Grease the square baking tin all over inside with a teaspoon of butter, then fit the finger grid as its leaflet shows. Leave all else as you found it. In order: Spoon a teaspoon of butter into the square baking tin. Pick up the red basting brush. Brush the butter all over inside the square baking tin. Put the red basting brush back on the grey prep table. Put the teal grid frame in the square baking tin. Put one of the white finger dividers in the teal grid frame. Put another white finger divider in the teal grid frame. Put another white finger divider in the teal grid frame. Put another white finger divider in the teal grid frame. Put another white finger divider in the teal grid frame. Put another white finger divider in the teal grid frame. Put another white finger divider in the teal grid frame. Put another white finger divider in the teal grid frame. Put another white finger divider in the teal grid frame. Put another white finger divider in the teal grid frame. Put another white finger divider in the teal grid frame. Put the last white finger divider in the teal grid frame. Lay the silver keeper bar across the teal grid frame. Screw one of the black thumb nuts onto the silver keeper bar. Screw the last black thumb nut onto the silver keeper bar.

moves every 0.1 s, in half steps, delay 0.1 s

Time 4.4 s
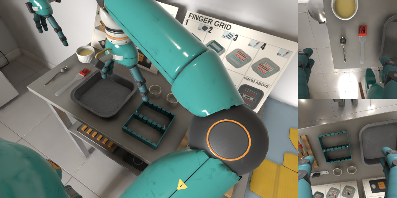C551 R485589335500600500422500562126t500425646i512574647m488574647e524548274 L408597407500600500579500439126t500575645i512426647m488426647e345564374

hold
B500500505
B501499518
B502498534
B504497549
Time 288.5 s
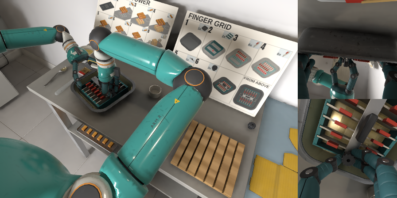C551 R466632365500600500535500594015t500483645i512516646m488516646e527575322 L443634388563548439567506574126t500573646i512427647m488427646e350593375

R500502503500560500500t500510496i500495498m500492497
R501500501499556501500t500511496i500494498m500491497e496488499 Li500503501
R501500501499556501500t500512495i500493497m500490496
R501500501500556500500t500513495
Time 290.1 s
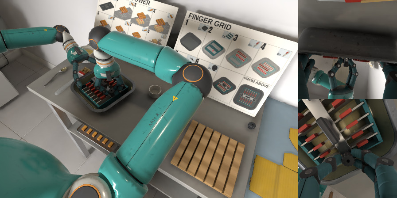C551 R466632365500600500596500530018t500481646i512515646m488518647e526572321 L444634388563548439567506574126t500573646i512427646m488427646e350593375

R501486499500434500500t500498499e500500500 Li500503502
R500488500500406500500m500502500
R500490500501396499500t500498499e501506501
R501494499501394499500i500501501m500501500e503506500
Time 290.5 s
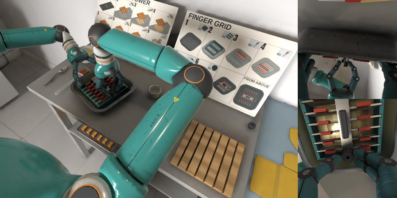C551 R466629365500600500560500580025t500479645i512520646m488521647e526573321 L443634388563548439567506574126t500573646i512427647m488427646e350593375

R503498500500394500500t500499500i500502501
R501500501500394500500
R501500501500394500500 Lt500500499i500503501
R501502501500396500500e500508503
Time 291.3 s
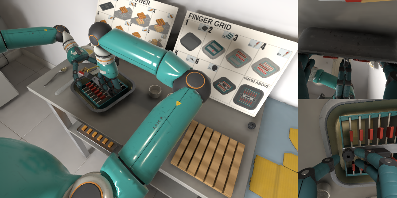C551 R467628365500600500424500565027t500477645i512521647m488522647e527578322 L443634387563548439567506574126t500574645i512427646m488427646e351593375

R500514503501394499500e499512504
R500516503501412499500t500504500i500495500m500495500
R501514501500448500500
R499506501500500500500t500504500i500495500m500495500
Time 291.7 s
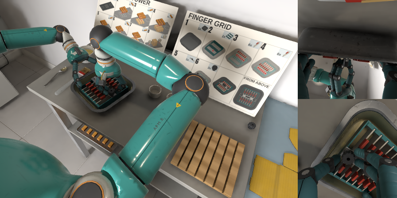C551 R467631365500600500400500502024t500479645i512520647m488520647e528581323 L443634388563548439567506574126t500573646i512427646m488427646e350594375

R500506500500562500500t500504500i500496500m500496500
R500504500500580500500t500504498i500496498m500496498 Li500503502
R501502501500548500500t500511496i500492497m500492497
Rt500516493i500490496m500487494 Lt500499500
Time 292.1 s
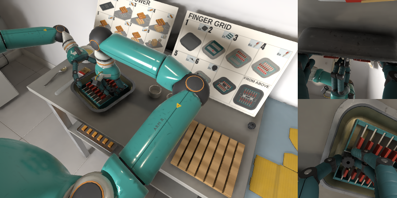C551 R466632365500600501407499536017t500482645i512514646m488518648e528582323 L443634388563549439567506574126t500574646i512428647m488427646e350594375

Ri500491497
Rm500486494 Li500501501
Rt500512495i500495498
R501504504496512499500t500511495i500497498m500487494
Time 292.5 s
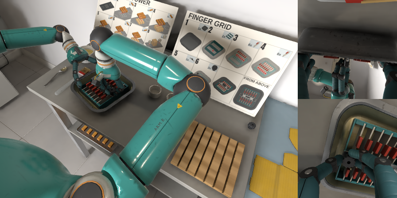C551 R467632365499600502408499538013t500484644i512510644m488518648e528582323 L443634388563549439567506574126t500574645i512428647m488427646e350594375

R500504503496534499500t500510496i500497499m500488495 Li500501500
R500504503496552499500i500498499e497490500
R501504504497558497500 Lt500498501
R503506506497558497500t500508497
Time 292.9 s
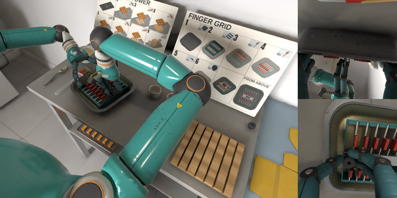C551 R466631364499600501421498561011t500486644i512508644m488519648e528581322 L443634388563549439567506574126t500574645i512428647m488427646e350594375

R503506506496560499500t500506498
R504504504496560499500t500505498m500487495 Li500499499
R503504503499558499500m500484493 Lt500497501
R506504503499548499500t500506497m500483493e500490497
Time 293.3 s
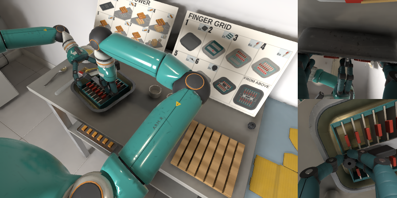C551 R466632365499600500452499588012t500485644i512507643m488521648e528580323 L443634388563548439567506574126t500574646i512428647m488427646e350593375

R507502501499526499500t500506498
R508502500499510499500t500507498i500499500m500483494 Li500498500
Rt500509497i500497499m500481493 Lt500498501
Rt500509496
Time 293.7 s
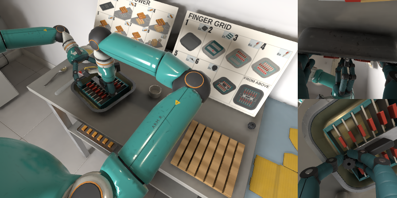C551 R465632365499600501467499594011t500486644i512507643m488520647e527578323 L444634388563548440566506575126t500573646i512427647m488427646e350593375

Rt500510496i500496499m500479492
Rt500506498i500498499m500488496
R507500501t500501500i500501500m500499500
Rt500498500i500503500m500501500
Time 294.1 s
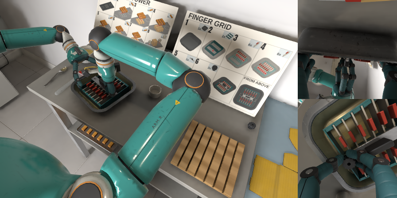C551 R466632365499600501467499594010t500486644i512506643m488521647e527578323 L444634388563548440566506575126t500573646i512427647m488427646e350593375

R506498500t500497500i500504500m500502500
R506490500t500496500i500504501m500503500 Li500498499
R504472501t500496500i500504500m500503499
R503452503i500503500
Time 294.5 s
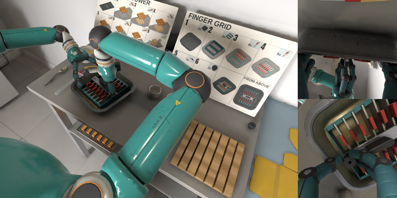C551 R466630365500600500468500595018t500482644i512511644m488524647e527578322 L444634388563548440566506575126t500573646i512427647m488427646e350593375

R503436503m500500499
R524442496500496500500t500496501i500508502 Lt500499500
R568466486500490500500t500496501i500509502m500499500
R606494479500484500500t500496501i500509502e565502435
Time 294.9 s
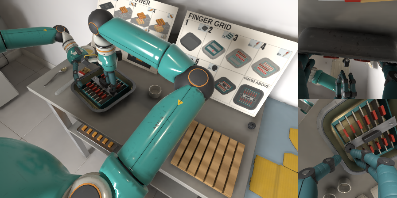C551 R470618364500600501465499594024t500479645i512515644m488525646e528573321 L444634388564548440566506575126t500573646i512427647m488427646e350593375

R623508476500482500500i500506501
R624512475499482499500t500498500i500504501
R623514473499482499500
R624514475500482500500 Lt500499501
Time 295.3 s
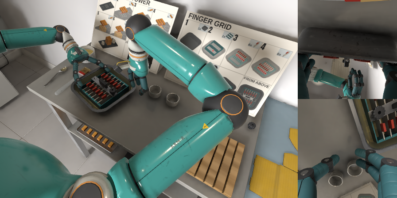C551 R497620358500600500453500588031t500476645i512523646m488524647e542575305 L444634388563548440566506575126t500573646i512427647m488427646e350593375

R624512475500482500500e540506418
R624514475500482497500e530502425
R623514476500482497500e524506431
R622514475500482500500e518506436
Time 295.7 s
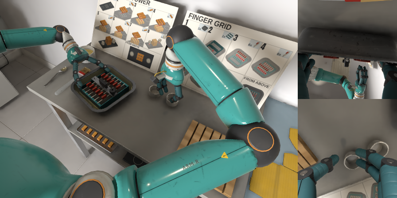C551 R524623352500600500442500581032t500475645i512523646m488524647e552577287 L444634388563548440566506575126t500573646i512427647m488427646e350593375

R624512475500482500500e514504443 Lt500499500
R624512475501482499500
R624514475500482497500
R624514475500482497500 Lt500500499
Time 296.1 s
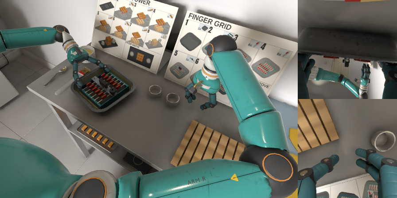C551 R552625346499600500431499573032t500475645i512523646m488524647e555579274 L444634388563548440566506575126t500573646i512427647m488427646e350593375

R623514476501482499500 Lt500501500
R624514475501482499500 Lt500500501
R624514475500482497500 Lt500499501
R619512475500482497500
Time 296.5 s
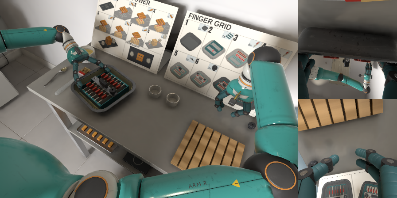C551 R579628340499600501422499563032t500475645i512523646m488524647e556580270 L444634388563548440566506574126t500574646i512427647m488427646e350593375

R613512477500482497500e499508538 Lt500499500
R596510483500486497500e494504545
R566506490500490497500
R538504496500494497500 Lt500501500
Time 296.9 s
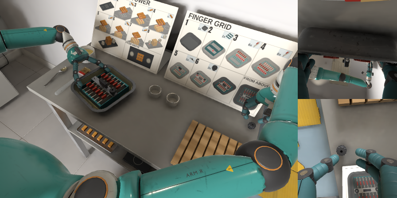C551 R602631335499600500416499554032t500475645i512523646m488524647e555582277 L444634388563548440566506575126t500573646i512427647m488427646e350593375

R517502500
hold
Lt500500499
hold
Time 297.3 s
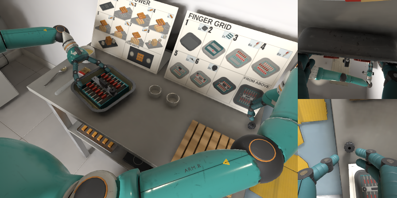C551 R605631334500600500415500552032t500475645i512523646m488524647e555583281 L444634388563548440566506574126t500574646i512427647m488427646e350593375

R497504500 Lt500501499
R492514497
R489524494
R492532494
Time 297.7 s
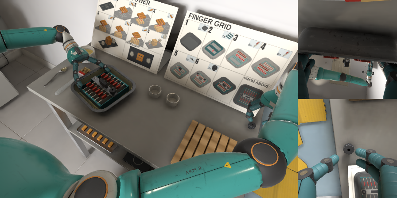C551 R604633334500600500415500552032t500475645i512523646m488524647e555583279 L444634388563548439567506574126t500574645i512427647m488427646e350593375

R496532499
R499528501 Lt500500501
R500520500t500507500i500496500m500493500 Lt500499501
Rt500509500m500490500
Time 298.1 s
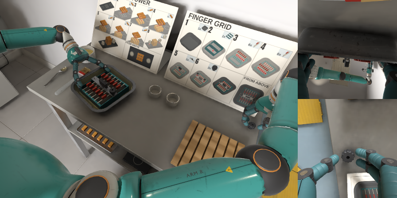C551 R604640333500600500415500552030t500476645i512523646m488523647e556585276 L444634388563548439567506574126t500574646i512427647m488427646e350593375

R500504500t500504500m500495500
Rt500504500i500496500m500495500
Rt500499500i500496500m500500499
R500500503
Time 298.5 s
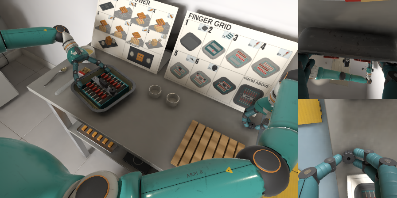C551 R604640333500600500415500552020t500482645i512519646m488517647e556585276 L444634388563548440566506574126t500574646i512427647m488427646e350593375

Rt500503499i500498500m500497499
Rt500516494i500491497m500488497
R500490500t500519492i500489495m500486495 Lt500500499
R500468500t500513495i500491497m500490497
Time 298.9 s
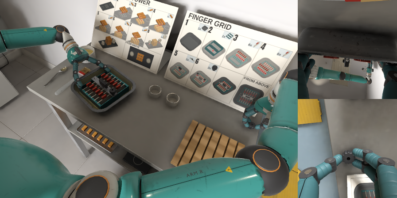C551 R604639334500600500415500552016t500484645i512518646m488515646e556585276 L444634388563548440566506574126t500574646i512427647m488427646e350593375

R499444501500498500500t500512495i500490496m500490496 Lt500501499
R494426503500496500500t500514495i500489496m500489496 Lt500501500i500498500
R475426508500490500500
R438444520500476500500
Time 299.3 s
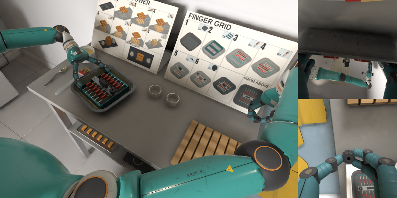C551 R601625334500600501413500549015t500484645i512518646m488515646e555581277 L444634388563548439567506574126t500574645i512427647m488427646e350593375

R407468531499462501500t500514494i500488496m500488496
R385486538499454501500 Lt500499500
R374496541500450500500t500516493i500487495m500487495e500492486 Li500498499
R371498541500448500500e497488500
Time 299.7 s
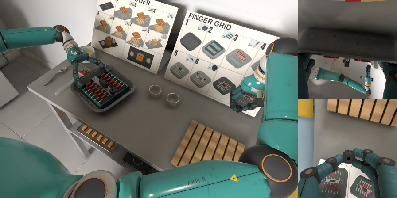C551 R581621341500600500403500523015t500484645i512518646m488515646e555580274 L444634388563548439567506574126t500574645i512427647m488427646e350593375

R370498542500448500500t500515493
R370500542499448501500m500488495 Lt500499501i500498499
R373500542500448503500
R371498544500448503500
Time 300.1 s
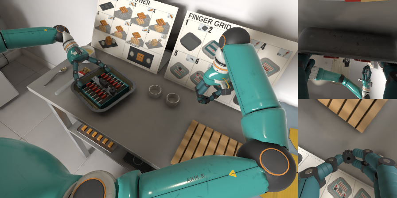C551 R553620350501600500401501484015t500484645i512518646m488515646e554578276 L444634388563548439567506574126t500574645i512427647m488427646e350593375

R371498544500450500500 Li500498499
R373500542500450500500e477496568 Lt500499501
R373500542499448501500e470492572
R371498541499448501500 Lt500499500
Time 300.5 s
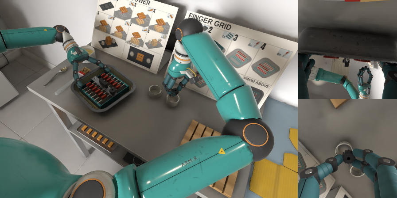C551 R525620360501600500415501447015t500484645i512517646m488515646e551579290 L444634388563548440566506574126t500573646i512427647m488427646e350593375

R373498542500450500500
R373498542501450501500 L497510500501500501500
R373498542501448501500
R373498542501448501500e428498583 Lt500501500i500499499
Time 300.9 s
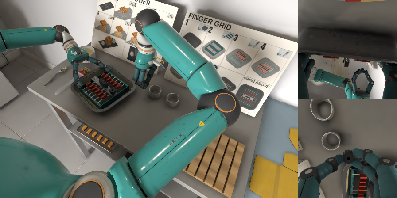C551 R493620370500600500446500416015t500484645i512517646m488515646e537579313 L444634388563549440566506575126t500573646i512427646m488427646e350593375

R373498542500450500500e418494579
R373498542500450500500e411492572
R373500542501448501500e405498566
R376498542501450501500e397500561
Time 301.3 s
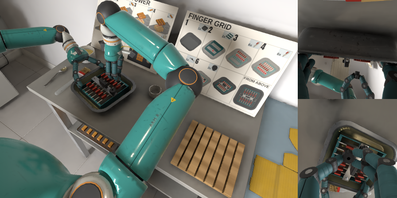C551 R469619378500600500478500403015t500484645i512517646m488515646e523578326 L444634388563549440566506575126t500574646i512427646m488427646e350593375

R388502538500456500500e404500545
R411510530501464501500e424502531
R442520518501476501500
R475530508 Li500498500
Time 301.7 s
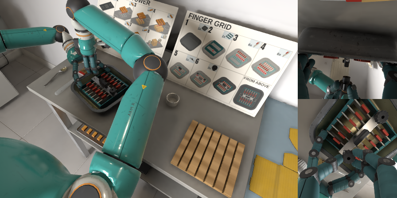C551 R446620385500600500508500400015t500484645i512517646m488515646e502578337 L444634388563549440566506575126t500574646i512427646m488427646e350593375

R493532504 Lt500501499
R500518503501500501500
Rm500487495
Li500499500
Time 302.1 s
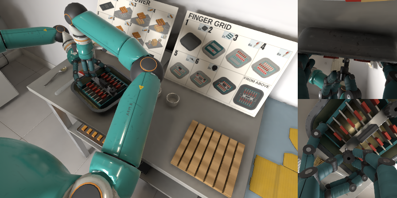C551 R444625386499600500511500401015t500484645i512517646m488515646e500581338 L444634388563549440566506575126t500574645i512427647m488427646e350593375

hold
R500504503 L497510500
R500508506
R500512508
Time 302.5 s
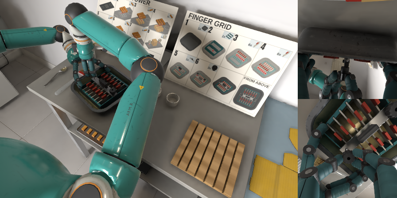C551 R444626386499600500511500401015t500484645i512517646m488515646e500581338 L444634388563549440566506575126t500574645i512427647m488427646e350593375

R500512506
R500510503 Lt500500501
R500508500 Li500499499
R500506500 Lt500499500
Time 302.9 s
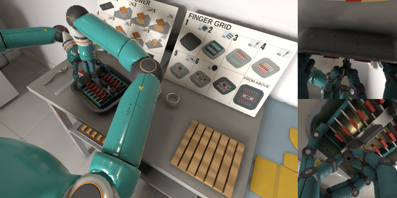C551 R445628387499600500511500401015t500484645i512517646m488515646e500582338 L444634388563549440566506575126t500574646i512427647m488427646e350593375

R500506503 Lt500499500
R500508503
R501508501
R501508501
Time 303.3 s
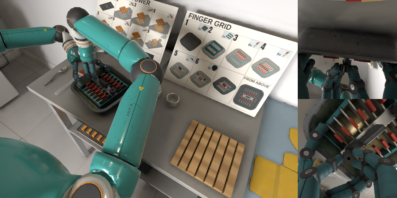C551 R445629387499600500511500401015t500484645i512517646m488515646e500583338 L444634388563549440566506575126t500574646i512427646m488427646e350593375

R499508501
R499506501
hold
hold
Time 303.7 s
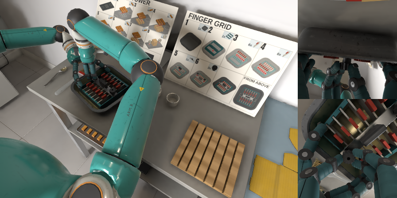C551 R445630387499600500511500401015t500484645i512517646m488515646e500584339 L444634388563549440566506575126t500574646i512427646m488427646e350593375

R501506501499540499500
R503506503499580499500e501494499
R503506503500596500500t500516493m500486494
R503506503500592500500
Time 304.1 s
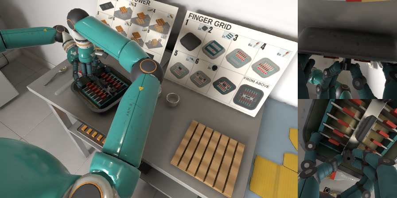C551 R445630387500600500464500407015t500484645i512517646m488515646e500583338 L444634388563549440566506575126t500574646i512427646m488427646e350593375

R501506501500558500500 Li500498500
hold
Rt500517492i500486495
hold
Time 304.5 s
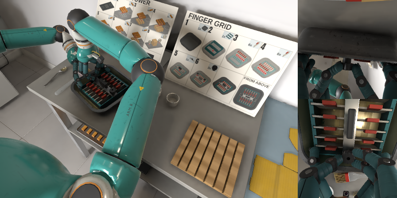C551 R445630387500600501442500419015t500484645i512517646m488514645e500583338 L444634388563549440566506575126t500574646i512427647m488427646e350593375

hold
R500500503m500486494
R501494501
R501494501
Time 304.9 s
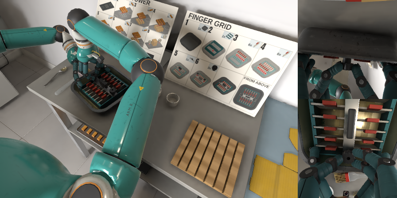C551 R445630387500600500442500418015t500484645i512517646m488515645e500583338 L444634388563549440566506575126t500574646i512427647m488427646e350593375

R501494501500502500500
hold
Li500499499
R499496501500508500500
